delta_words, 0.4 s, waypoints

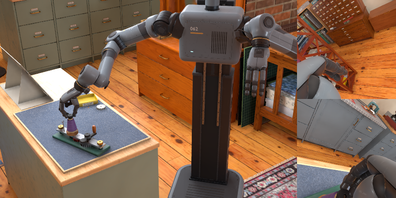R -395 940 1711, 0 100 0, -100 0 -3, 16, tips 16 31 123, 25 65 125, 6 62 124, -14 43 56. L 354 650 1366, 1 100 0, 27 0 96, 96, tips 17 13 122, 29 -106 123, 6 -107 125, -18 -107 121. Base. Camera 1094, -1 45 89, 100 3 0

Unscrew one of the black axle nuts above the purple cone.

R right 1 near 2 ccw 13 close 15t508541478i498475489m500481491r500500500 L left 1 away 1 tipaway 0 B500500499
